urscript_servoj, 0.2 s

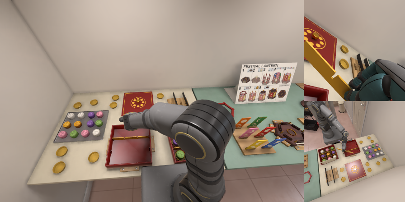R joints -36 11 6 128 -65 50 122, 406 149 149, 10 -9 -99, 84 -53 13, 0, tips 13 34 104, 18 43 106, 2 43 105. Torso joints 582. Base. Head -5 48. Camera 18 153 733, 67 -5 -74, -8 -100 0
servoj([-0.6338, 0.1894, 0.1054, 2.2356, -1.1277, 0.8752, 2.1278])
rq_move(255)
set_thumb([0.013, 0.034, 0.104])
set_index([0.018, 0.043, 0.106])
set_middle([0.002, 0.043, 0.105])
set_torso([0.582])
set_base([0.000, 0.000, 0.0000])
set_head([-0.0805, 0.8301])

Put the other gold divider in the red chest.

servoj([-0.7201, 0.1364, 0.1842, 2.3407, -1.1816, 0.8362, 2.1693])
set_thumb([0.018, 0.060, 0.090])
set_index([0.016, 0.023, 0.095])
set_middle([0.004, 0.034, 0.100])
set_base([0.000, 0.000, -0.0001])
set_head([-0.0826, 0.8300])
